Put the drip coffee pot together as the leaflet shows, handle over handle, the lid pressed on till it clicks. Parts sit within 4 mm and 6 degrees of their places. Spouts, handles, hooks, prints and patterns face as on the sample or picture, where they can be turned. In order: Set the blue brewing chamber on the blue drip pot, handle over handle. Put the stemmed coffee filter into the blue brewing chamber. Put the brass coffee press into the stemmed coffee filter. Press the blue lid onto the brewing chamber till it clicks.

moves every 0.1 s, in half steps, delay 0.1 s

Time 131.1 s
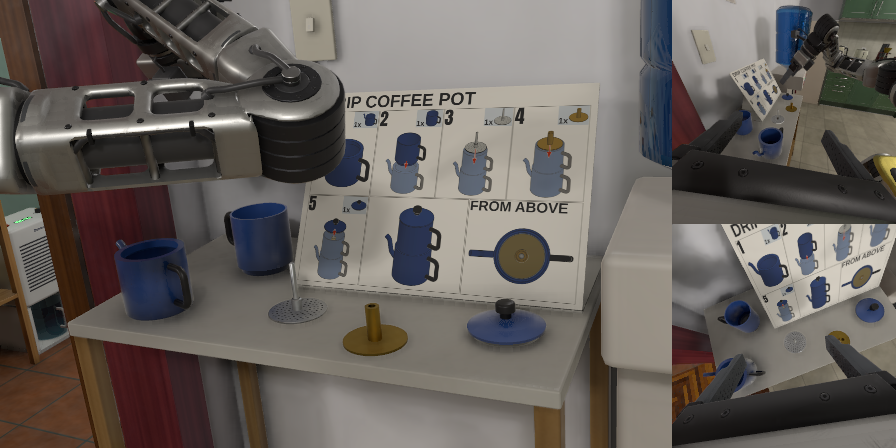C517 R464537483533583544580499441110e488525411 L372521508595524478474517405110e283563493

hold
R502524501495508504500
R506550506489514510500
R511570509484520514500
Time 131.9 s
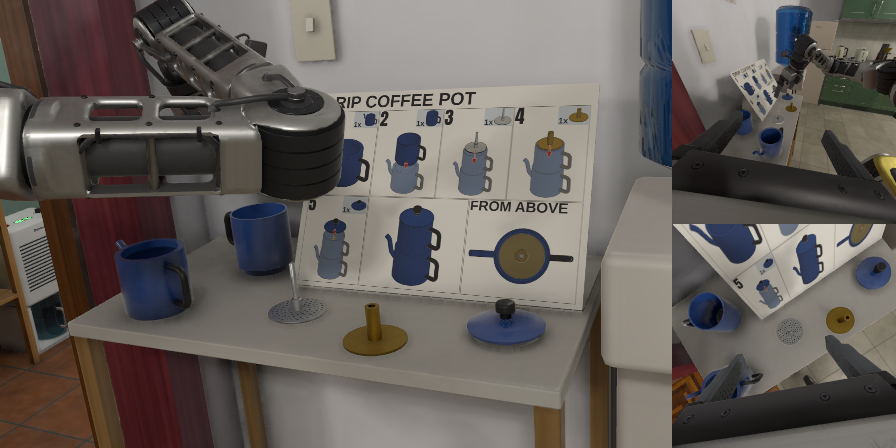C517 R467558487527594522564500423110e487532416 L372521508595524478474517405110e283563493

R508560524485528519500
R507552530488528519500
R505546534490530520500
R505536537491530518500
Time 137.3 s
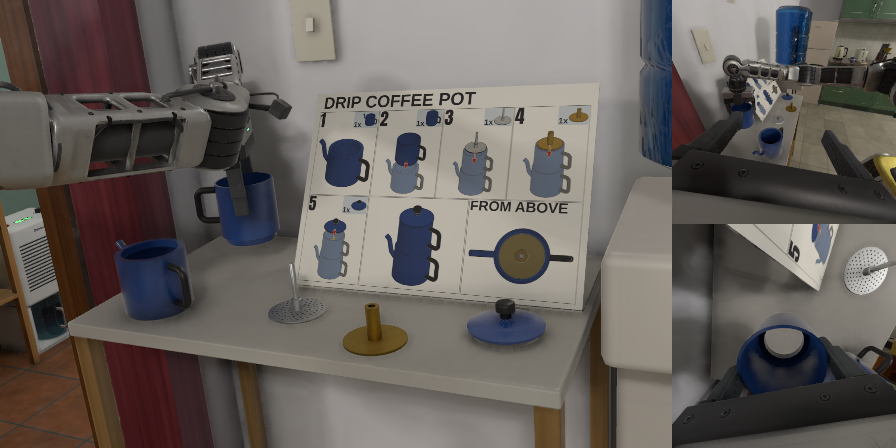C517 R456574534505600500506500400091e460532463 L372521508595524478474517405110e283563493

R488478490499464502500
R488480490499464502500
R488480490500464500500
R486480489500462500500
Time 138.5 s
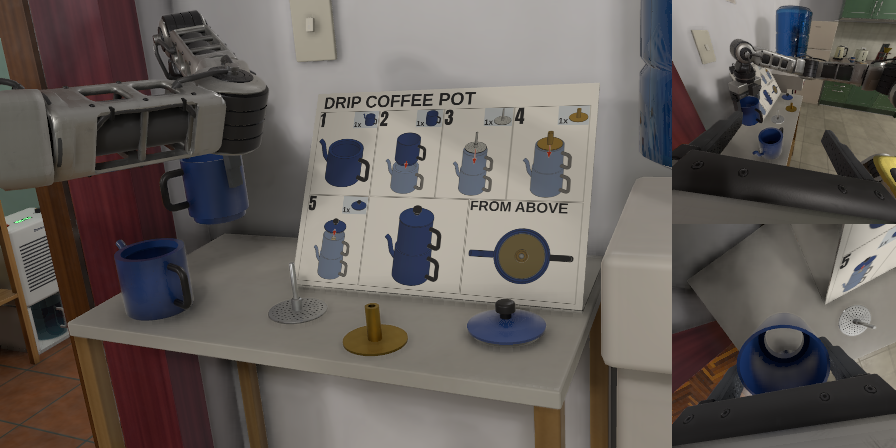C517 R446562526503600504579500438091e467526457 L372521508595524478474517405110e283563493

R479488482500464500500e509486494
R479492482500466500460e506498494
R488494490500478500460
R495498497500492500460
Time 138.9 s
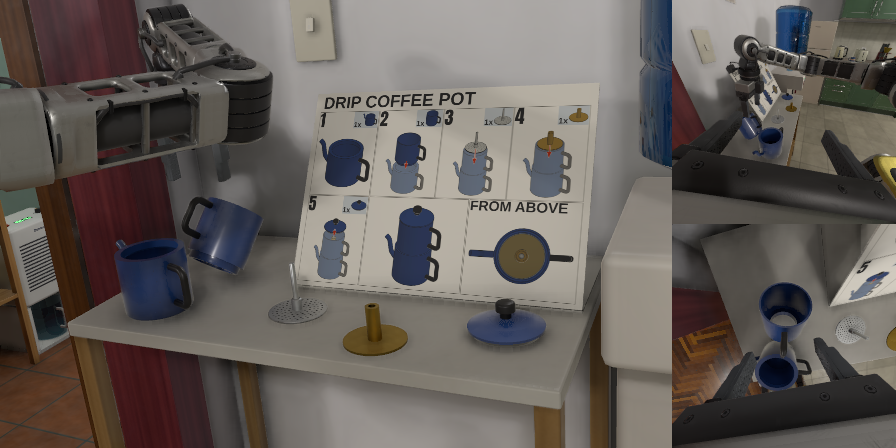C517 R441560522502600505592500461081e469524456 L372521508595524478474517405110e283563493

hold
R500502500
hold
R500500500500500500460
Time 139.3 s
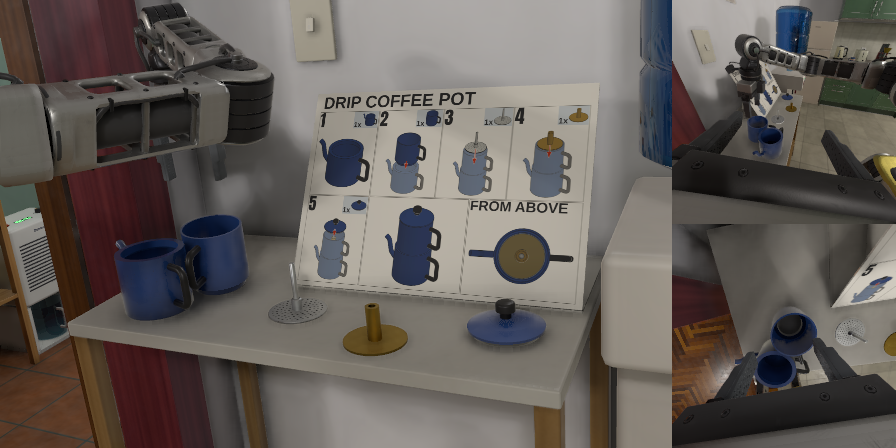C517 R441560522502600505593500463047e469524456 L372521508595524478474517405110e282563493

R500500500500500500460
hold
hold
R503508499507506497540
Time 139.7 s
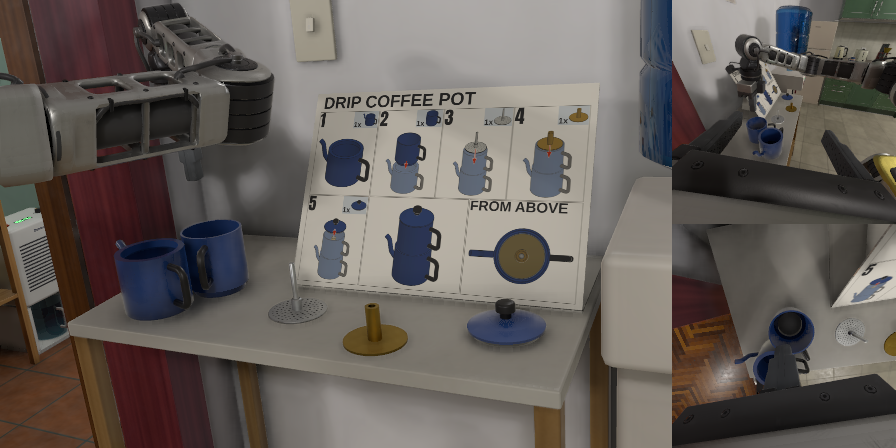C517 R441560522502600505593500463000e469524456 L372521508595524478474517405110e282563493

R503518499513512494540
R507528497517516492540
R508532495521520490540
R508536495522522488540
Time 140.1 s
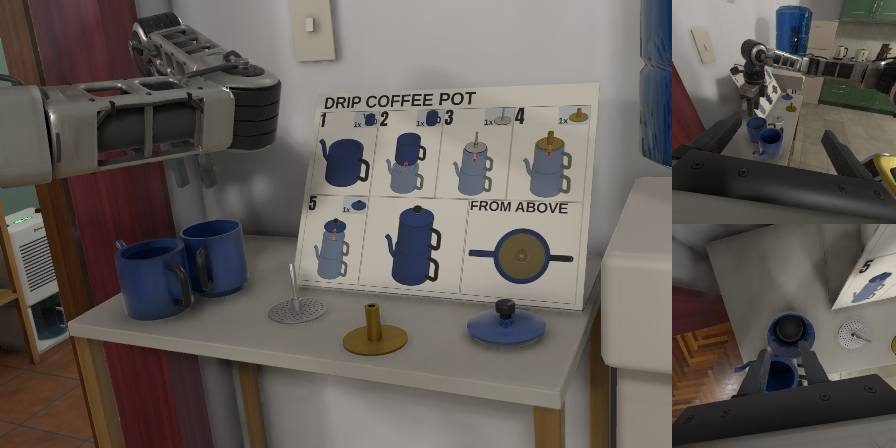C517 R442564521508599514589499454055e472528451 L372521508595524478474517405110e282563493

R506536494522522488540
R505534496519520488500
R507528497516518489500
R504518498513514491500
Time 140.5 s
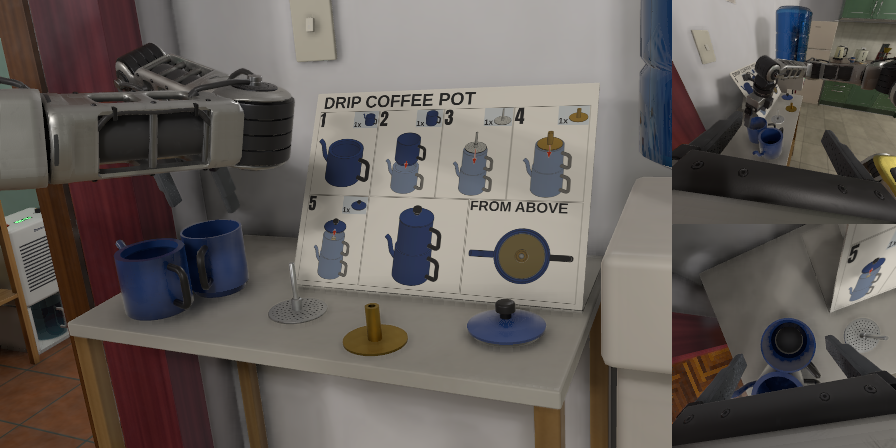C517 R443572520520594527580500440110e474532448 L372521508595524478474517405110e282563493

R504512498509510494500
R503506499505504496500
hold
hold
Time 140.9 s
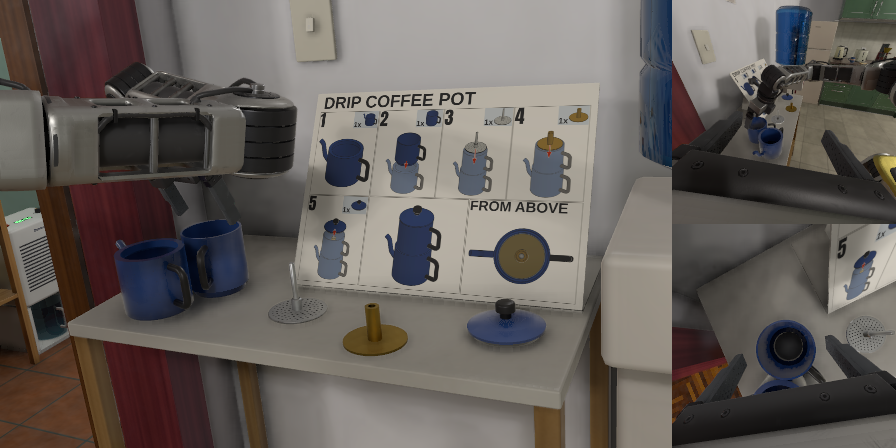C517 R444574520526591531577500436110e475533447 L372521508595524478474517405110e282563493

R502520501
R503542502
R503556502
R502556504
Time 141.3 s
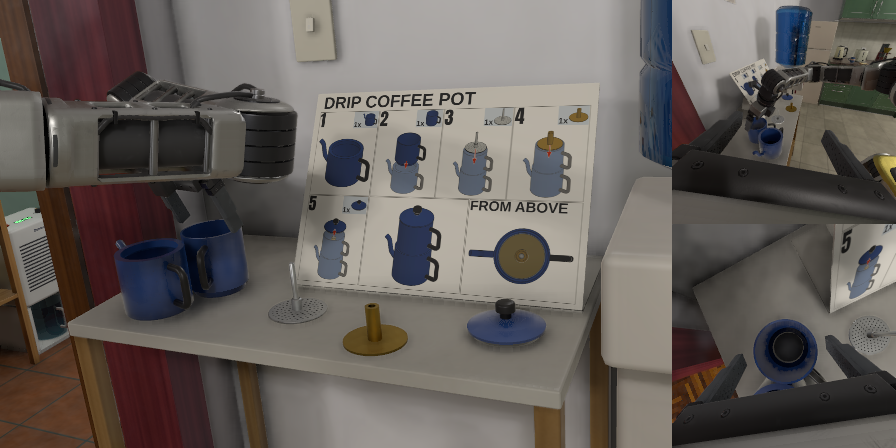C517 R444580520526591531577500436110e474536446 L372521508595524478474517405110e282563493

R502546504
R501534503
R499518502
hold
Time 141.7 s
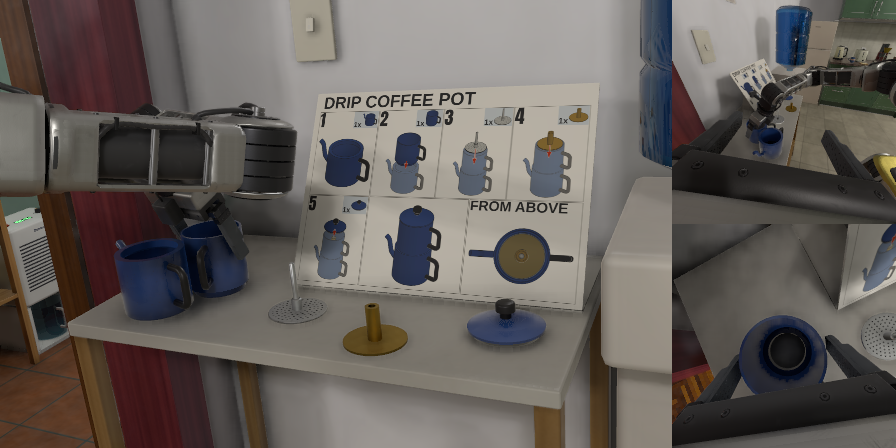C517 R445589521526591531577500436110e474539446 L372521508595524478474517405110e282563493

R500500500
R500500500500500500460
R500500500500500500460
R500500500500500500460
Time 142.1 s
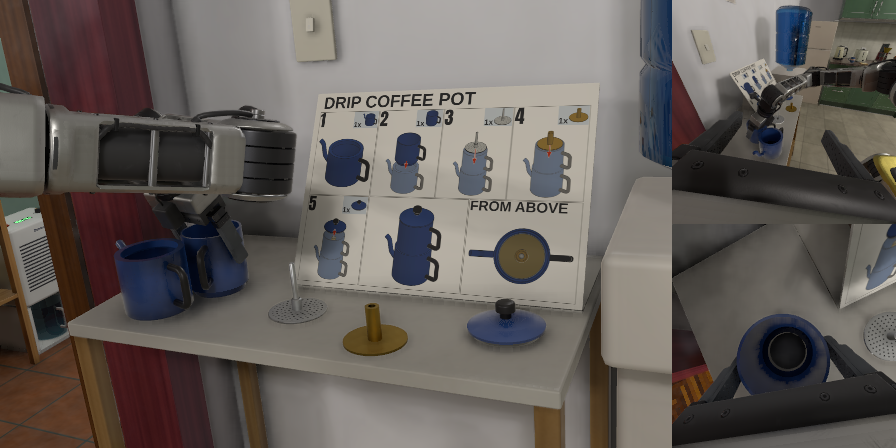C517 R445590521526591531577500436091e474539446 L372521508595524478474517405110e282563493

R500500500500500500490
R502496501500500500490
R503474502500496500490
R507450504500490500500
R512432508500480500500
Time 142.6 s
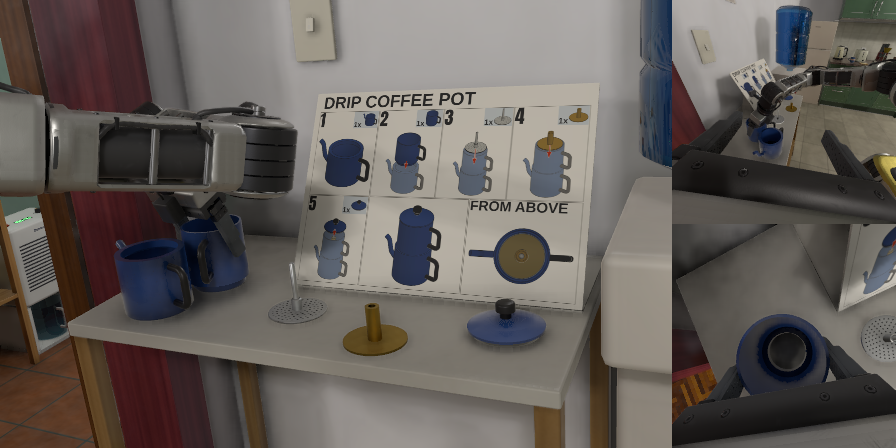C517 R445584522525591532579500439091e475537446 L372521508595524478474517405110e282563493

R517426511500470500500
R512426510500466500500
R505430503500466500500
R487436491500466500500
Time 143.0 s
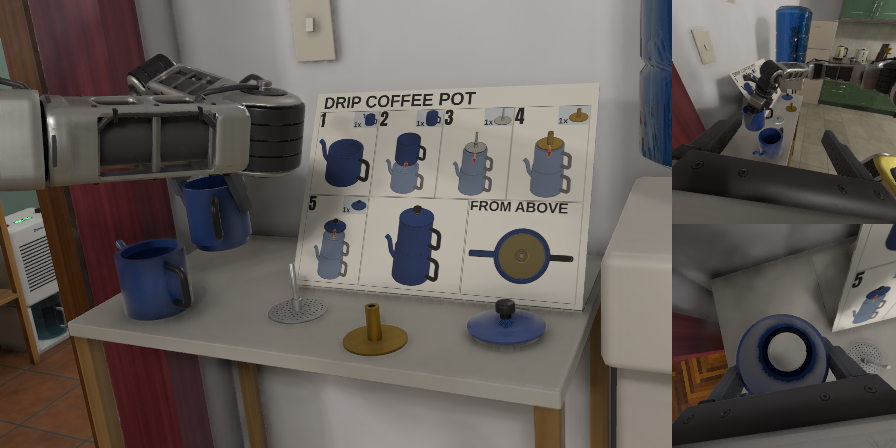C517 R448568523516591537591500459091e478530443 L372521508595524478474517405110e282563493

R470442481500468500500
R451456469500468500500
R439470461500466500500e504486493
R436488459500466500500e503488495
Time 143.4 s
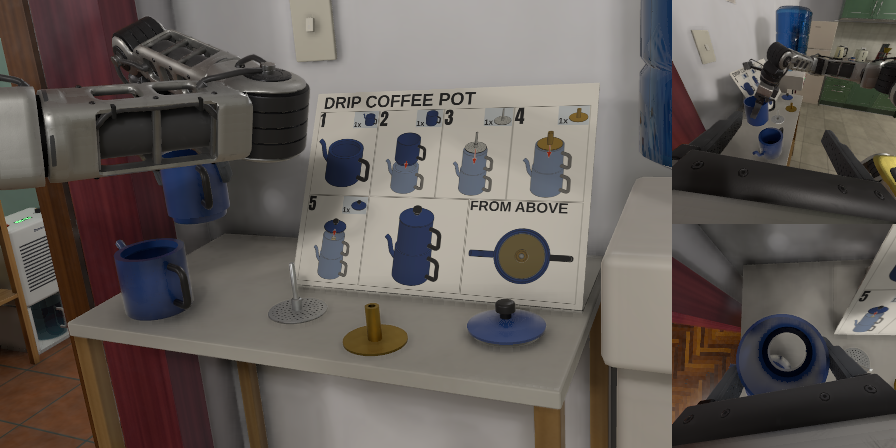C517 R438558517507591540599500484091e479526441 L372521508595524478474517405110e282563492

R438504463500466500500
R445518467500468500500
R452524472499472502500
R466530479499482502500
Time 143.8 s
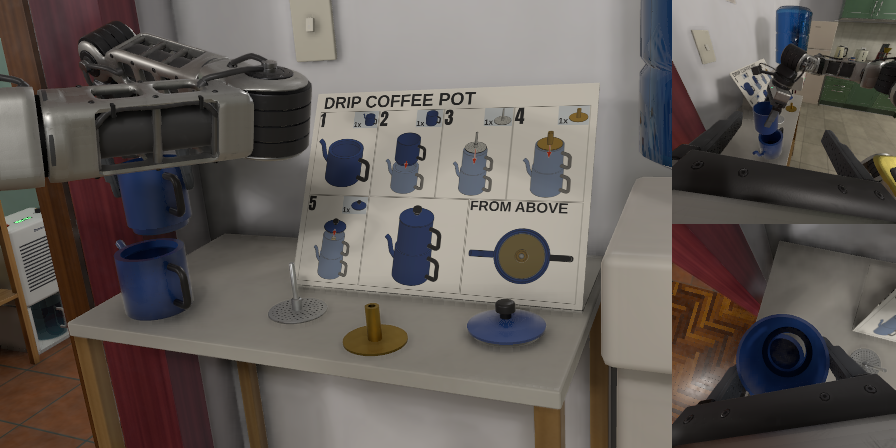C517 R426561510497591541600500508091e480527440 L372521508595524478474517405110e283563493

R481528488500490500500
R493516496500494500500
R498506499
hold
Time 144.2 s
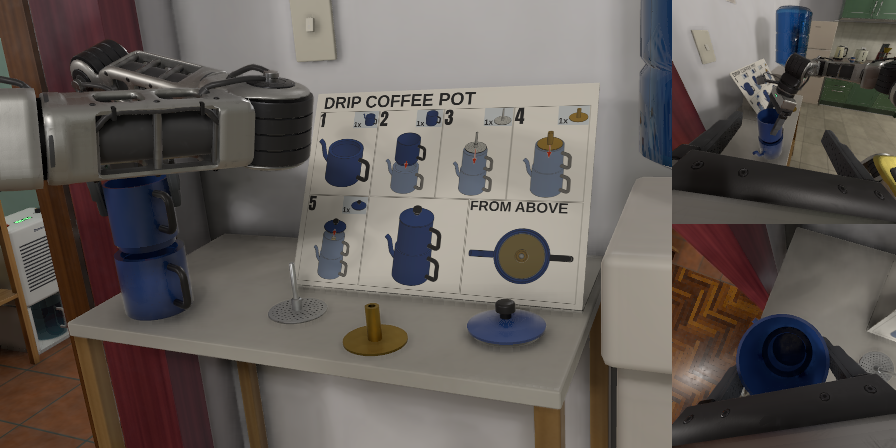C517 R423565508494591540599500513091e480529440 L372521508595524478474517405110e283563493

hold
R501504498500502500500
R501508498
R501514498
R500516500
